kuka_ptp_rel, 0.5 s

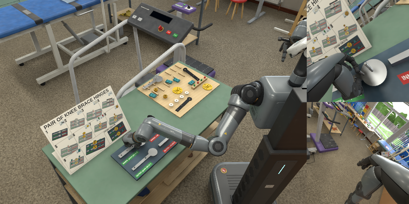R joints 86 79 -53 120 -102 99 -102, 472 -154 295, 0 -1 -100, 94 -34 0, 96, tips 17 -13 122, 29 106 123, 6 107 125, -18 107 121. L joints -45 30 75 90 62 -71 -14, -30 781 31, -1 -5 -100, -56 -83 5, 7, tips 17 -29 108, 25 -61 109, 6 -44 64, -14 -42 57. Torso joints 589. Base. Camera -823 680 1142, 72 -1 -70, -1 -100 0

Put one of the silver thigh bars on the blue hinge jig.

R: PTP_REL {A1 0.05, A2 -0.10, A3 -0.03, A4 -0.04, A5 -0.03, A6 0.06, A7 0.03}
L: PTP_REL {A1 -0.01, A2 0.09, A3 0.01, A4 -0.04, A5 0.02, A6 -0.05, A7 0.04}
L: GRIP(9.5)
L: SET_thumb({thumb_x -4.1, thumb_y 23.2, thumb_z 11.1})
L: SET_index({index_x 1.0, index_y -21.9, index_z 14.0})
L: SET_middle({middle_x 0.0, middle_y 1.0, middle_z -0.7})
